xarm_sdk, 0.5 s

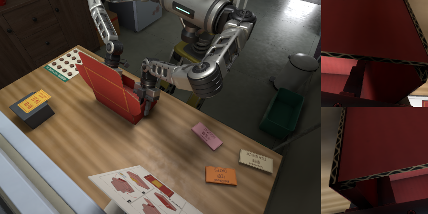R 458 -146 25, 49 11 -86, -20 98 1, 9. L 410 85 30, 44 20 -87, -18 97 13, 27. Base. Camera 687 496 699, -42 -45 -79, -74 67 1
right.set_servo_cartesian([457.7, -146.3, 24.5, 179.2, 30.4, -169.1])
right.set_gripper_position(69)
left.set_servo_cartesian([410.3, 84.5, 30.2, 171.3, 28.0, -173.4])
left.set_gripper_position(208)
base.move(0.0, 0.0, 0.0)

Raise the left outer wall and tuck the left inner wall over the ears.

right.set_servo_cartesian([458.6, -149.9, 18.3, 179.9, 31.2, -169.2])
right.set_gripper_position(0)
left.set_servo_cartesian([411.0, 86.4, 29.9, 170.8, 28.2, -173.2])
left.set_gripper_position(0)
base.move(-0.1, 0.0, 0.0)
